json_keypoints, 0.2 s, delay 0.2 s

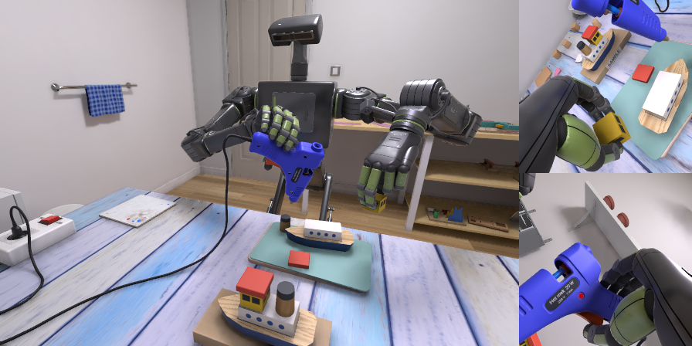R 616 96 243, 89 17 -42, 25 59 77, 45, tips 16 10 124, 21 69 125, 4 71 126, -13 73 121, -28 67 109. L 538 278 143, 1 -1 -100, -88 47 -1, 30, tips 16 -23 124, 23 -68 125, 6 -67 126, -10 -42 56, -22 -41 51. Base. Camera 1061 222 370, -88 -32 -34, -34 94 0
{"right": {"points": [509.1, 75.5, 292.9, 608.0, 77.0, 217.7, 624.1, 115.2, 267.6], "thumb": [16.3, 10.0, 124.5], "index": [21.2, 68.7, 124.9], "middle": [3.6, 70.9, 125.7], "ring": [-12.9, 73.0, 121.4], "little": [-27.8, 67.1, 108.9]}, "left": {"points": [537.5, 279.3, 262.5, 516.5, 290.0, 142.3, 560.2, 266.7, 142.8], "thumb": [15.6, -23.0, 124.3], "index": [23.3, -68.1, 125.1], "middle": [5.9, -66.8, 125.7], "ring": [-10.3, -41.9, 56.1], "little": [-21.7, -41.1, 51.2]}, "base": [0.0, 0.0, 0.000]}

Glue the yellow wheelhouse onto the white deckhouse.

{"right": {"points": [512.6, 122.0, 265.1, 608.4, 134.4, 189.6, 621.3, 164.2, 227.3], "thumb": [15.9, 24.8, 123.2], "index": [21.0, 64.5, 124.0], "middle": [3.7, 67.5, 124.8], "ring": [-12.9, 70.7, 121.0], "little": [-27.8, 66.8, 109.4]}, "left": {"points": [521.9, 332.2, 265.2, 509.8, 342.4, 145.0, 536.8, 320.1, 145.4], "thumb": [16.4, -35.4, 122.3], "index": [22.6, -64.0, 124.2], "middle": [6.3, -59.8, 123.7], "ring": [-10.5, -42.2, 55.9], "little": [-21.2, -41.1, 51.0]}, "base": [-0.1, 0.3, 0.000]}
